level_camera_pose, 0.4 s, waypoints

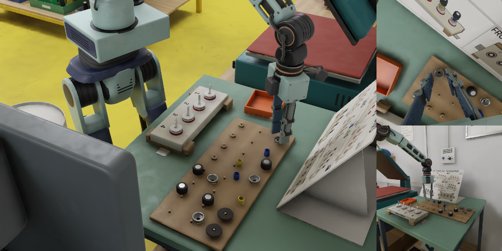R 230 724 921, 0 100 0, 32 0 -95, 34. Base. Camera 771, -1 61 79, 100 1 0
R557681480500600500532500405034 B500500500

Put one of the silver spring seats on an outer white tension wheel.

R557684480500600500532500405034
